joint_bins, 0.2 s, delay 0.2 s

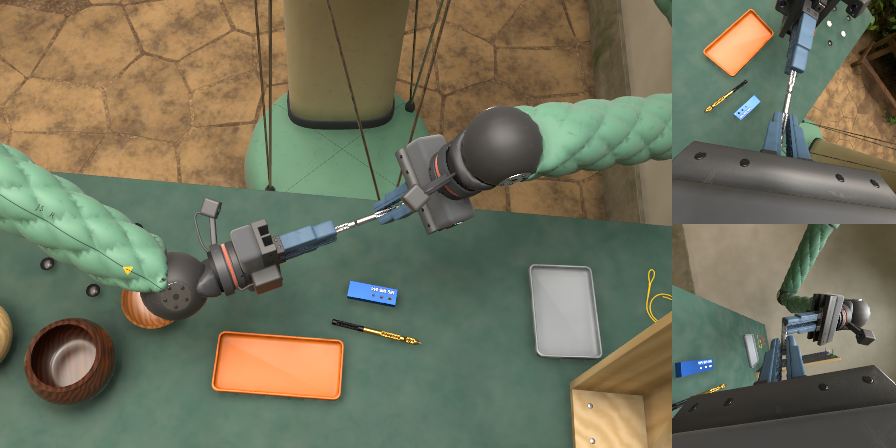R joints 83 49 -119 108 11 53 138, 594 -64 979, -34 94 1, -1 -2 100, 8. L joints 41 39 -52 128 -106 82 6, 568 17 991, -4 -54 -84, -91 -33 26, 8. Torso joints 764. Camera 987 -82 1840, -43 3 -90, 3 100 2

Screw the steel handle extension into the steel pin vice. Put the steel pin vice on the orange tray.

136 124 117 128 136 131 166 53 128 128 128 128 128 128 128 0 128
